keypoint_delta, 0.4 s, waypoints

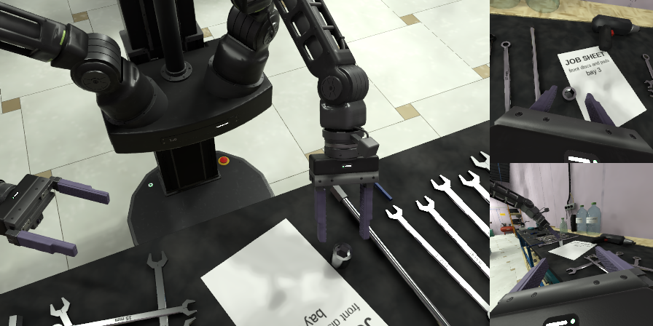R -290 682 401, 97 7 -24, -23 -17 -96, 110. L 165 718 396, 4 78 -62, -100 -1 -8, 66. Camera 796, -1 79 61, 100 2 0

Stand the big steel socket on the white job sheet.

R500500500500500500500500500 L499508500502501500502499500
